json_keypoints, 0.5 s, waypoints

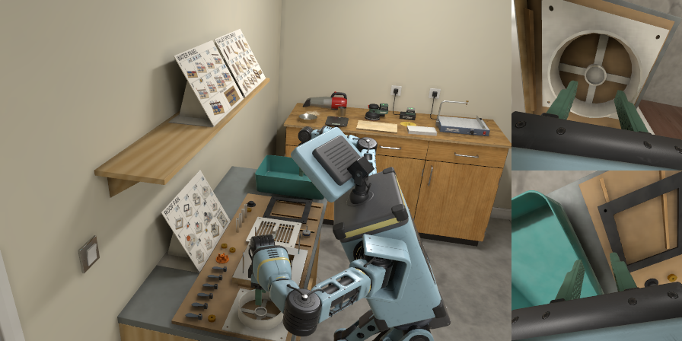R 348 -655 177, 2 4 -100, 22 97 4, 40. L 429 239 102, 1 1 -100, 9 100 1, 58. Base. Camera 264 1439 1141, 14 -90 -42, -99 -16 2
{"right": {"points": [345.9, -659.5, 297.4, 341.8, -684.4, 176.2, 355.0, -625.5, 178.7]}, "left": {"points": [427.8, 238.0, 222.2, 432.2, 277.4, 102.4, 424.9, 200.0, 102.0]}, "base": [0.0, 0.0, 0.000]}

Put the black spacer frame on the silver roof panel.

{"right": {"points": [341.7, -662.9, 259.0, 335.1, -683.1, 137.1, 349.1, -624.5, 141.6]}, "left": {"points": [427.8, 237.7, 222.3, 432.1, 277.1, 102.6, 424.8, 199.7, 102.1]}, "base": [-0.1, 0.2, 0.000]}
